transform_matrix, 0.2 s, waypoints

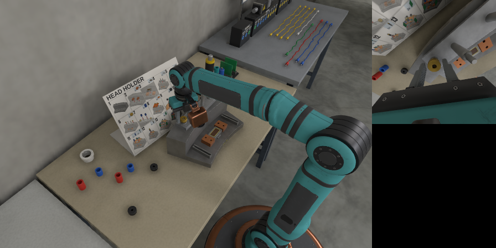R 537 218 163, 0 -1 -100, 10 -99 1, 41. Base. Camera -211 488 949, 65 -24 -72, -35 -94 1
matrix: 0.995 0.105 -0.001 0.537 0.105 -0.994 -0.006 0.218 -0.001 0.006 -1.000 0.163; gripper: 0.041
base: 0.000 0.000 0.000

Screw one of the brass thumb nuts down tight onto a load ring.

matrix: 0.994 0.105 -0.002 0.537 0.105 -0.994 -0.006 0.218 -0.003 0.006 -1.000 0.163; gripper: 0.001
